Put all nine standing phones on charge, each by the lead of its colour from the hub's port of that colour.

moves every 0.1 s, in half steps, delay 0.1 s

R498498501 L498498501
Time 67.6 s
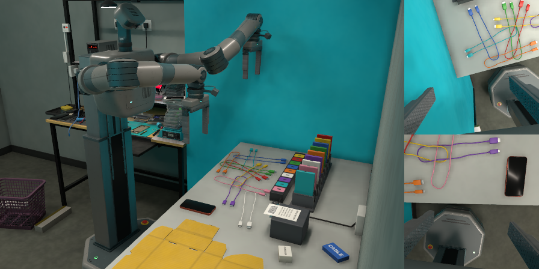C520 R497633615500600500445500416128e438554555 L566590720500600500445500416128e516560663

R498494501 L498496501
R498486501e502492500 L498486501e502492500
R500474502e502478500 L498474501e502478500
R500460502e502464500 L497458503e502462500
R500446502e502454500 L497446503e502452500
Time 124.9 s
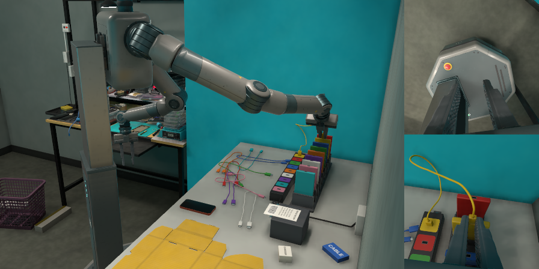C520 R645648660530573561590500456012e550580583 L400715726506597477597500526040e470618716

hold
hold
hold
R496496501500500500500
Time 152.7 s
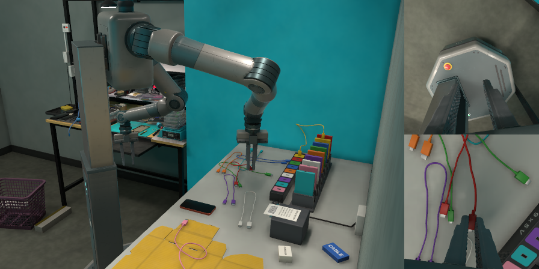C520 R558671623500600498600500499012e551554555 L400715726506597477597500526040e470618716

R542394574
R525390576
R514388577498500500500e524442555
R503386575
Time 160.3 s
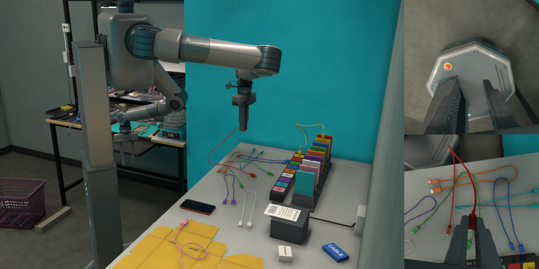C520 R553646671500600498566501575012e560550593 L400715726506597477597500526040e470618717

R579600505502480499500
R581598495502480499500
R581596489502480499500
R576596485502480499500
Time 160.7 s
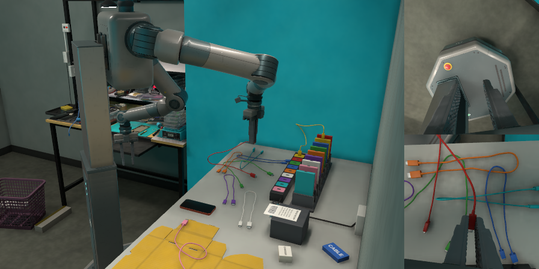C520 R566664673500600499558501582012e558559598 L400715726506597477597500526040e470618717

R568592483500482498500
R559586483500482498500
R549572485500486498500
R540558487500490498500e483538529
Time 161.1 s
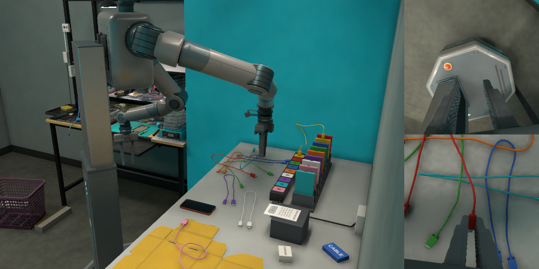C520 R578680671499600500548501588012e555569602 L400715726506597477597500526040e470618717

R531542489e486526523
R523528491500496498500
R512514495
hold
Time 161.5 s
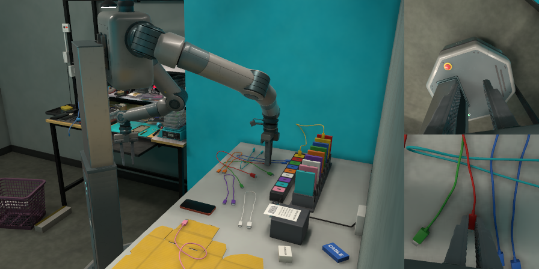C520 R584689669500600500544500590012e553575605 L400715726506597477597500526040e470618717

hold
hold
R498498500500500500513
hold
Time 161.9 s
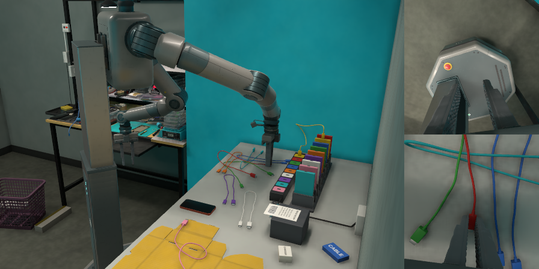C520 R585690669500600500544500590012e552575606 L400715726506597477597500526040e470618717

R498498500
hold
R498494500
R498472500
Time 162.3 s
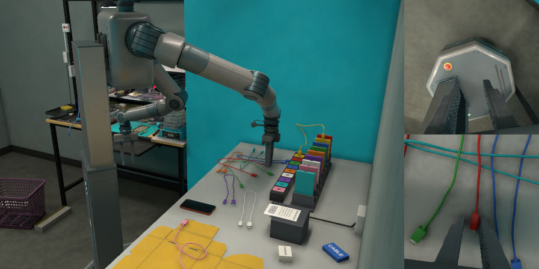C520 R585690669500600500544500590025e552575606 L400715726506597477597500526040e470618717

R498444500
R497404503500504500500
R491374510499508498500e529422474
R476370525493524488500e527414498
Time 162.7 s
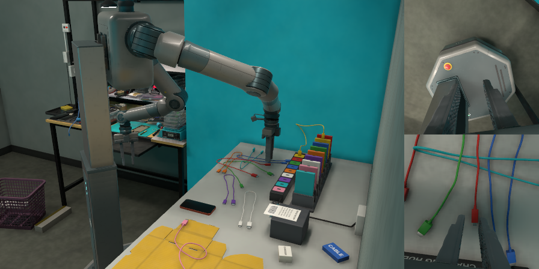C520 R585680669500600500545500589025e555571603 L400715726506597477597500526040e470618717

R453382540485538478500
R433416521472548464500
R420444489460550453500
R408472445449542445500
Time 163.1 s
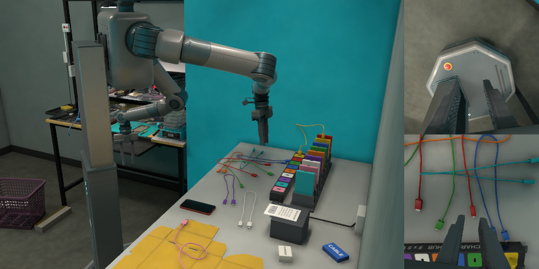C520 R577662674513598488563501578025e558557605 L400715726506597477597500526040e470618717

R404490411441530439500
R403512388435514437500e462546616
R406528379433500437500
R423556399445494448500
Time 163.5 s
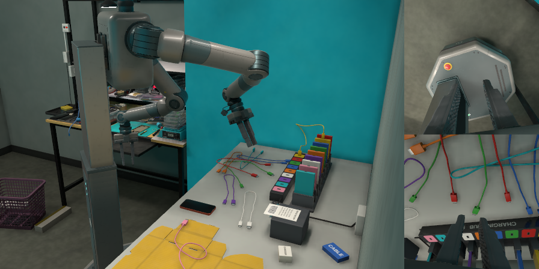C520 R561661659541579454575500567025e556558621 L400715726506597477597500526040e470618717

R445586429460492462500
R469596460476496478500
R484586480
R492556490
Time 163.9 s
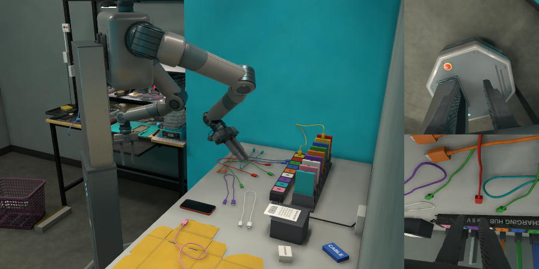C520 R553675648557556440572500569025e545576634 L400715727506597477597500526040e470618717

R497528497
hold
hold
hold
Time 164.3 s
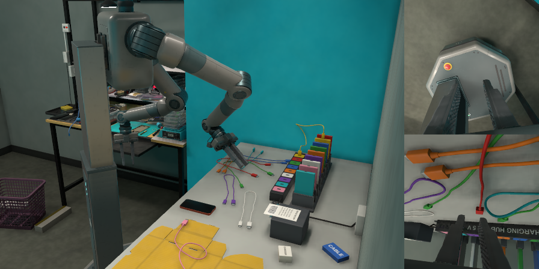C520 R552680647558556440572500569025e541582636 L400715726506597477597500526040e470618717

hold
hold
hold
R499498496
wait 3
R519504490500494500500
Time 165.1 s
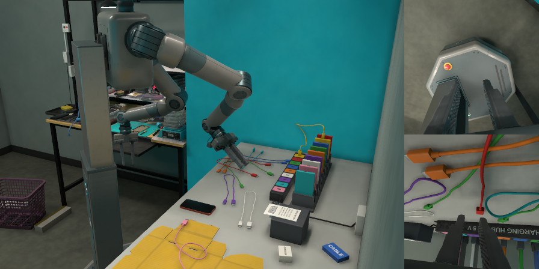C520 R552680647557556440572500569025e541582635 L400715726506597477597500526040e470618717

R538512480500486500500
R556522470500480500500e514504458
R561532467500478500500e510520441
R548538472500482500500e500536440
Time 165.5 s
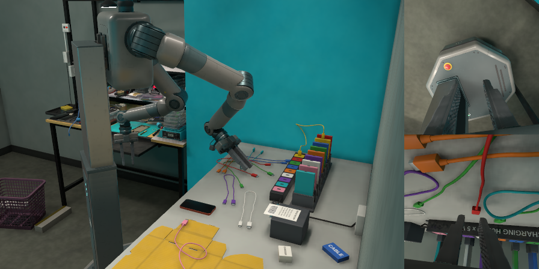C520 R559683644562556445567500575025e543581632 L400715727506597477597500526040e470618717

R527538484e491536461
R508526494
R502512499
hold
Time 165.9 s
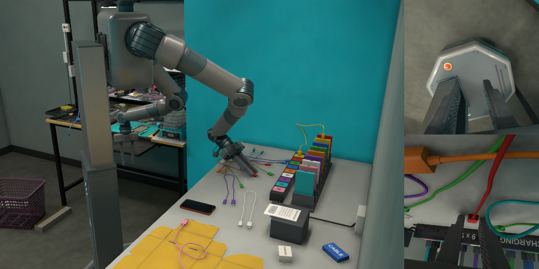C520 R564689641565556448562500578025e542587625 L400715726506597477597500526040e470618717

hold
hold
R498500500502500500475
hold
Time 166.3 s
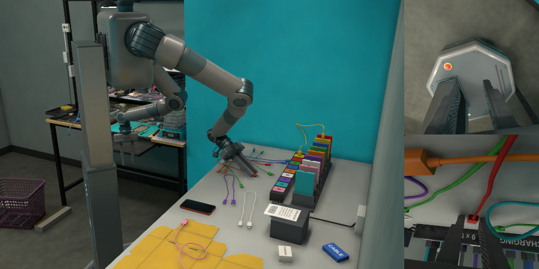C520 R564689641565556448562500578025e542587625 L400715726506597477597500526040e470618717

hold
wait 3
R500476500
R500448500501502502500
R501410504506508508500
